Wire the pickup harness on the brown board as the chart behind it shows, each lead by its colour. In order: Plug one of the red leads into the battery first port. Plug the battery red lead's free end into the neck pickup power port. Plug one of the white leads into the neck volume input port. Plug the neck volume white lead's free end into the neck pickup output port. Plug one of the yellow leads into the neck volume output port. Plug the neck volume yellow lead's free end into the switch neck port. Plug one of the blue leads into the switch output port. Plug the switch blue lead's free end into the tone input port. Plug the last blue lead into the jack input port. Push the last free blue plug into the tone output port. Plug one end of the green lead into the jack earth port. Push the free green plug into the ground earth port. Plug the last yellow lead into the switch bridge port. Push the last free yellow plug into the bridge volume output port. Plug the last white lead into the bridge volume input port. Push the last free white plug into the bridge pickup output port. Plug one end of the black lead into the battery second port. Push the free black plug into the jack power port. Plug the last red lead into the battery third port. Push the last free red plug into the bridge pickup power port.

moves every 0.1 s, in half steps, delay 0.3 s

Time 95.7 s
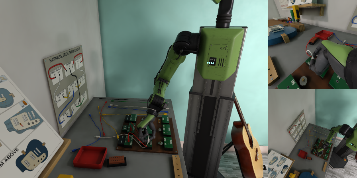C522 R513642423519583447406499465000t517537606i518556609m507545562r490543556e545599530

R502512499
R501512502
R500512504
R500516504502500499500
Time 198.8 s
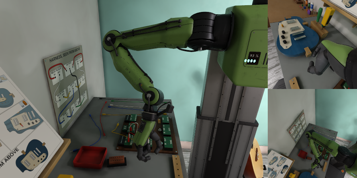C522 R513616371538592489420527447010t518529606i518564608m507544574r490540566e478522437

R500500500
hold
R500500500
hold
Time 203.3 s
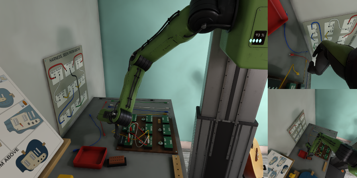C522 R461625450509564577406480528010t518529606i518564608m507544574r490540566e505545452

R520502565527522490500
R523502560522520489500
R524500552518516490500
R521498540514512491500
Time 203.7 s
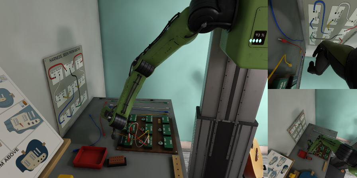C522 R465626466527546585411478540010t518529606i518564608m507544574r490540566e508550448

R511498520507506494500
hold
R500498500500500500500
hold
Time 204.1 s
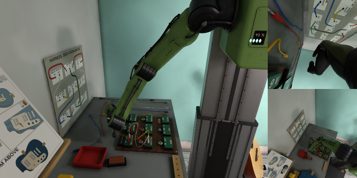C522 R470625477539532586414479547010t518529606i518564608m507544574r490540566e510554445

hold
R500504500t500499500i500501500
R498520500494502501500
R496538501490504500500i500501500
R498548502488506501500
R500554502486506501500
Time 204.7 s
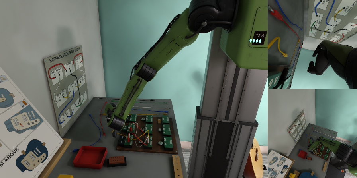C522 R470626477540532586414480547010t518529606i517565608m507544574r490540566e510554445

R504554499484506501500
R507552496484504501500
R505546497484502501500
R503540497486502503500
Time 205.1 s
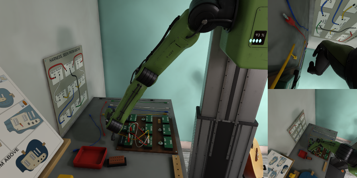C522 R470636477543540581416484552011t518528606i518566608m506544574r490540566e511559438

R503532497489502504500
R502524498489500506500
R500518500491498504500
R503514503495498503500
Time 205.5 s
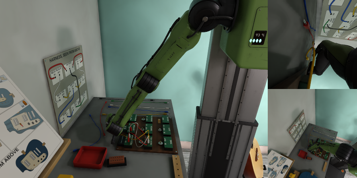C522 R471647476545550574418489557011t518528606i518566608m506544574r490540566e512563429

R505510505
Rt509498501
Rt513498501
Rt515498501
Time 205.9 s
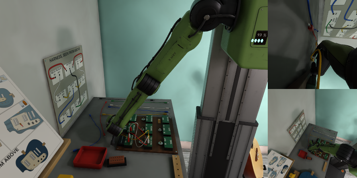C522 R470650475544555571418491557010t509529606i518566608m506544574r490540566e511564426

Rt517498501i500501500
Rt518498501
Rt515503501i501496500
Rt511504500
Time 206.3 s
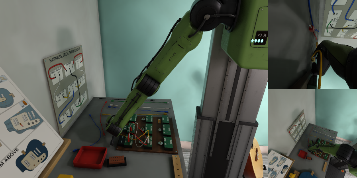C522 R470650475544555571419492557010t508529606i517565608m506544574r490540566e511564425

Rt510504500i500495500
R508502507i501495500
Ri501495500
Ri501494500
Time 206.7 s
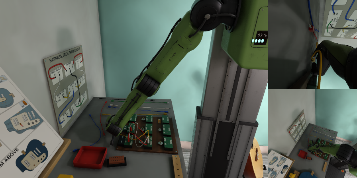C522 R470650475544555571419492557010t508529606i518565608m506544574r490540566e510564425

Rt508497501
Ri501495500
Rt502496501i500495500
Ri501495500
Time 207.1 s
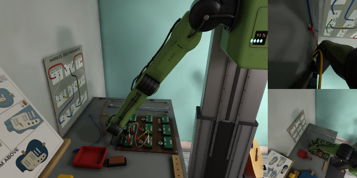C522 R470650476543555571419490557004t515534606i518562608m506544574r490540566e511564426

Ri501495500
Ri501494500
hold
Ri501494499
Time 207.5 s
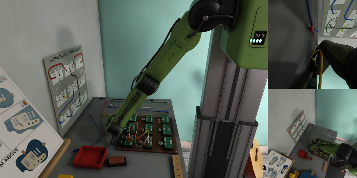C522 R470650476543555571419490557003t516533605i518559608m507544574r490540566e511564427

Ri501494499
Rt501498501i500498499
Rt502501500i501496498m500500499r500500499
Rt501503499i501493496m500500497r500500497
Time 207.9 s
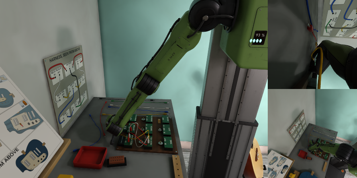C522 R470650476543555571419489557003t516533605i518557609m507544574r490540566e511564427

hold
Rt501502499m500500497r500500497
Rt501502500m500500497r500500497
R506500501502500498500
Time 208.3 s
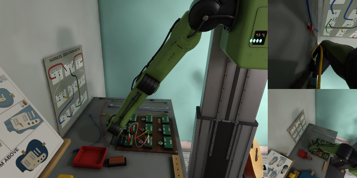C522 R470650476543555571419489557001t517534605i518556608m507544573r490540565e511564428

R504494501503500497500i501493498m500500497r500500497
R504484501507500494500
R504474499511500494500t500502499m500500497r500501497
R502466500513500493500m500500497
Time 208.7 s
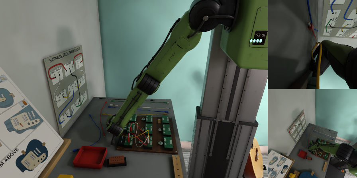C522 R471650476543555572418490557000t517536605i519556608m507544569r490540561e512564428

R500462500515500493500t500500499i501496498m500500497
R500462500515502493500m500500499r500501500
R500466500515502493500m500500501r500501501
R502478500t499500500i500497498m500500502r500500502
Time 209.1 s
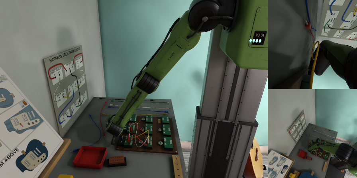C522 R471645476545547575418489556000t518535605i519555609m507544566r490541558e512563431

Rm500500502
hold
hold
hold
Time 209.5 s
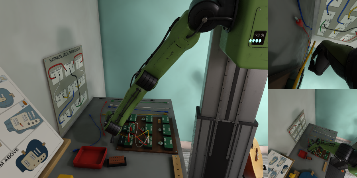C522 R471638476548538579418488556000t518534605i519554609m507544566r490542558e511561433

hold
hold
hold
hold
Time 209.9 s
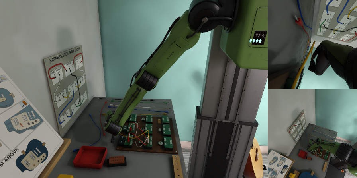C522 R471638476548538579418488556000t517534605i519554609m507544567r490541559e511561433

R502494500
R502482500e500482500
R500468500e500470500
R500464500e500464500
R502470500e500472500
R502486500
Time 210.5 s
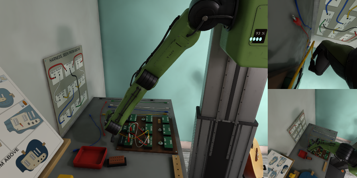C522 R471636476548538579418488556000t517534605i519554609m507544567r490541559e511559433

hold
hold
R498498498
R494486493500494510500t500504499i501495497m500500501r500500501
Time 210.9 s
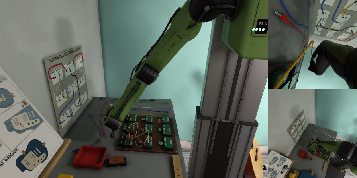C522 R471630476548538579418488556000t517534605i519554609m507544567r490541559e511553433

R489476486498488521500t501507497i502492495m499500500r500501500
R488470482493484526500t501510495i502489493m500500498r500501498
R489470478487480525500t501511494i502487491
R491472475484478522500t501513493i502485490m500500497r500501498
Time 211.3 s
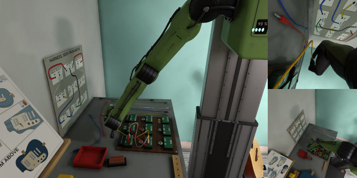C522 R470629475545540580417485554000t517534606i519554609m507544567r490541559e511553436

R494476473481476514500t501515491i501484488m500501498r500501498
R498484472479474507500t502517490i503482486
R500492473478472501500t503519488i504480484
R500496473478472494500m500500499
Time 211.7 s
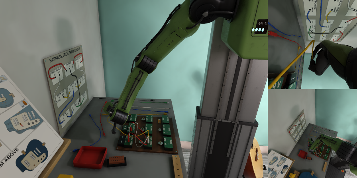C522 R467624471525553581414473544000t517535605i520554609m507544565r490543557e511544449

R505502474479472488500t503517489i504481485
R505506474479474486500t503513493i503485489m500500499r500500499
R507510474480474484500t502508495i502489492m500501499
R504514472480474484500t502507496i502490493
